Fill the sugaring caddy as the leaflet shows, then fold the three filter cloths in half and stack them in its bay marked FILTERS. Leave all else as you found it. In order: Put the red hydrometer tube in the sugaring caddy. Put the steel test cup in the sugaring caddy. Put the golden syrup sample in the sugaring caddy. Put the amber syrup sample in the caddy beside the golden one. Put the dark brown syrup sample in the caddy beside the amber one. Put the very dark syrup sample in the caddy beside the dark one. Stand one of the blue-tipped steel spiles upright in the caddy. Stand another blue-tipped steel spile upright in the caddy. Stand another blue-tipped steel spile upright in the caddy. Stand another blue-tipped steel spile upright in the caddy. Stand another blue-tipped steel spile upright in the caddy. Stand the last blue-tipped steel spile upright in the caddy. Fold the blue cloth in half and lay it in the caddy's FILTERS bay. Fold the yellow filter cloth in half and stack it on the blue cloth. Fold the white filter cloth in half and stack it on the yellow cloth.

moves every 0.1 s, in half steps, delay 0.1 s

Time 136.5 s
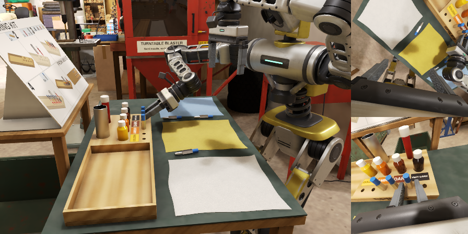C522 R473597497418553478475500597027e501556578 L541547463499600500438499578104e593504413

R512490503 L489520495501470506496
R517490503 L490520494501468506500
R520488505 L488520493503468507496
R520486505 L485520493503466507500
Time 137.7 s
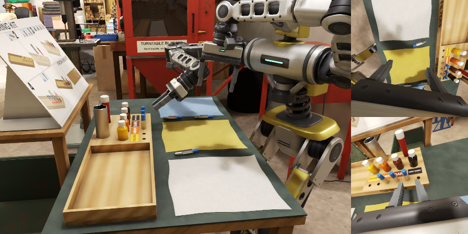C522 R482590502421559482480503598030e501553579 L534560459485599499403486521086e595504411

R501492517496512483500 L487520494503468507497
R501494517496512483500 L488520493503466507500
R499494516496512483503 L488520493501466506496
R499492516496512481500 L488522493501466506500
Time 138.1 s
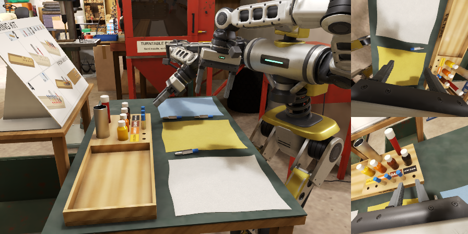C522 R483588505429569487491509599033e502551582 L531565457481598495402480493075e595503411

R499492516496512481500 L488522493502468508496
R502492515496512483500 L488520493502468508500
R502494515496512483500 L490520494503468507497e496494510
R501494517496512483500 L490520494505468508500e497494508
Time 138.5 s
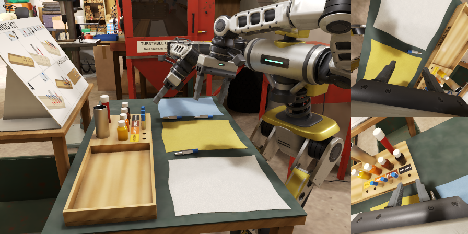C522 R483587509438578491501512599033e503549584 L528569455477597491408476469068e594503413

R500492514496512483504 L492520495506468509497e500496504
R502492515497512482500 L494518499509468508500
R502494515496512481500 L496520500511470509497
R502492515494512482500 L496518500510470511500
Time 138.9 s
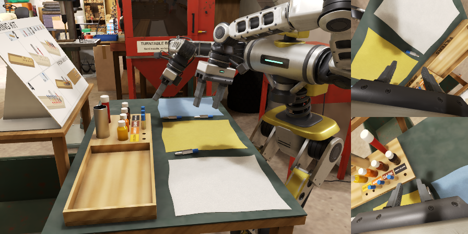C522 R483585512446584494510514598037e504548587 L526573454474596491418473449065e593502414

R500492514496512483500 L494518499511470509496
R502492515496512483500 L493518500511470509500
R502492515496512483503 L496520500513470510497
R502492515496512483500 L496518500511470512500
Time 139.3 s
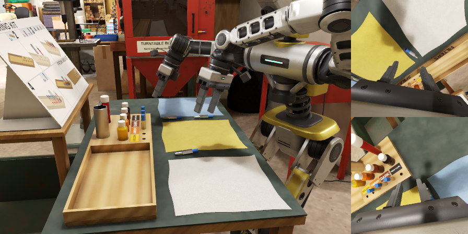C522 R484583516458591495522516596037e506547589 L525578454469595492436473428055e594503413

R502492515497512482505 L496518500510468511497
R502492515496512481500 L496520500511468509500
R502492515494512482500 L494518499511470509497
R502492513496512483500 L495518497513470510500e497496508
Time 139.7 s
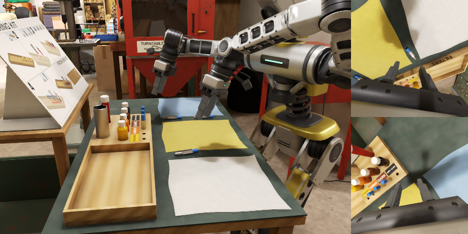C522 R484582519471596495533515593042e507546591 L524582454463593492457475413049e593503414

R500490514496512483500 L496518500511470512496
R502490515496512483500 L496518500510470511500
R502490515496512483503 L496518500511470509497
R502492513497512482500 L495520497511468509500
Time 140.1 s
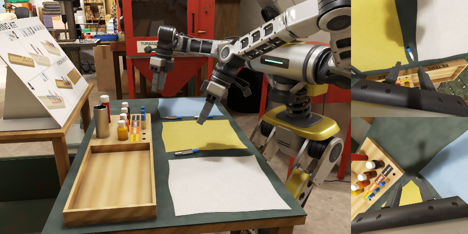C522 R485580522482598494543513589043e508545593 L523586454458590490479480404042e592502415

R502492513497512482500 L495520497511468509497
R503490514494512482500 L496518500513470510500
R502490515494512482503 L496518500511470512497
R502490515496512483500 L497518498510470511500
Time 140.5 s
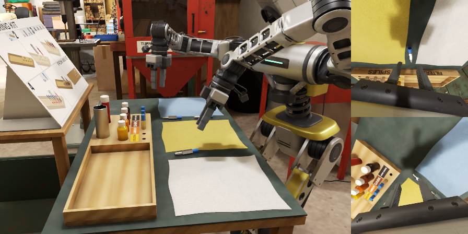C522 R485577525495600492552509585048e509545594 L522590453454588488503488401036e590503416

R503492514496512483500 L495520497511470509500
R503490511496512483500 L493520496511472509497e484510507
R502490513498510485500 L492522497509476508496
R501492510497508486500 L490524496506480506500
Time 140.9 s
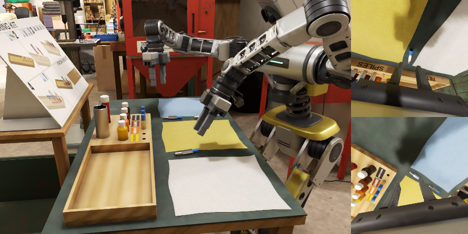C522 R485576528506599490560505580048e510545596 L521594453451586485523496403033e587505417

R502494508497508489500 L487526494504486505500
R500496507498508492500 L484526495
R500496507498506492503 L487524494502498501500
L492516497
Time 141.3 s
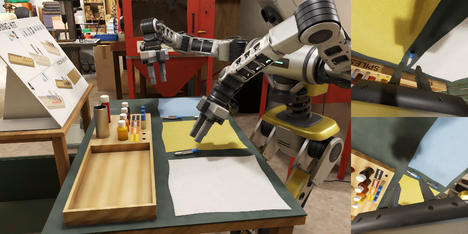C522 R486574530514598487565501576048e510545596 L518600452450585482533500406032e583509418

R501498503499502497500 L494508499
hold
hold
L500500500
